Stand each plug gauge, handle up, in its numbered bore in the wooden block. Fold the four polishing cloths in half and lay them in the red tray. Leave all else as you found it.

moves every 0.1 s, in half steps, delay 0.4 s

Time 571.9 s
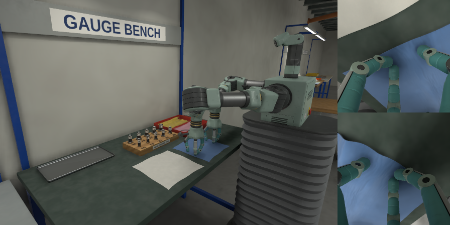C515 R570625539501600499576499435030t500450647i508505646m491504646e608543593 L536625500501600500424501565029t500547647i509495646m492496646e525539437

hold
hold
hold
Rt500514500
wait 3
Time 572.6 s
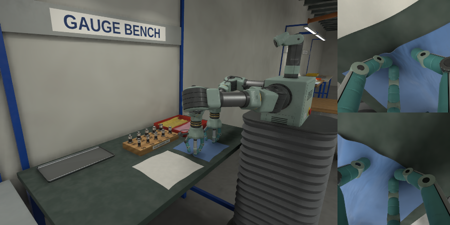C515 R570625539501600499576499435030t500450647i508505646m491504646e608543593 L536625500501600500424501565024t500539647i509494647m492495646e525539436

hold
hold
hold
hold
hold
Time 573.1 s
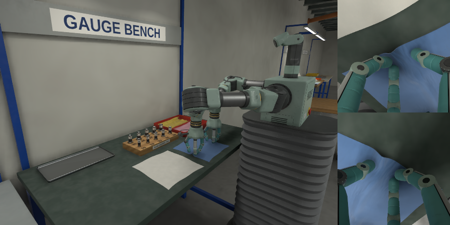C515 R569625540501600500576499435025t500459647i508506647m491505646e608543593 L536625500501600500424501565024t500539647i509494647m492495646e525539436

Lt500486500
hold
Lt500486499
Lt500488498
L508504495
Lt500493499
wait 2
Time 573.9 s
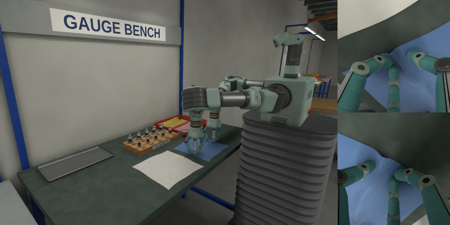C515 R569625540501600500576499435024t500459647i508506647m491505646e608542593 L535625500501600500424500565018t500532648i509495646m492495646e525539436

hold
Rt500515500
hold
Rt500515499
Rt500513498
R508504495
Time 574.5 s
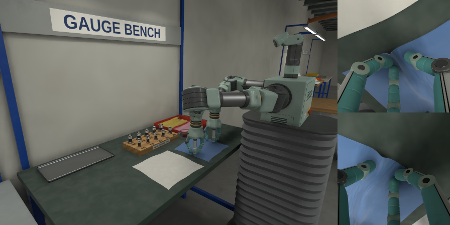C515 R569625540501600500576499435024t500459647i508506647m491505646e608542593 L536625500501600500424500565016t500528648i509495646m492495646e525539436

hold
hold
hold
hold
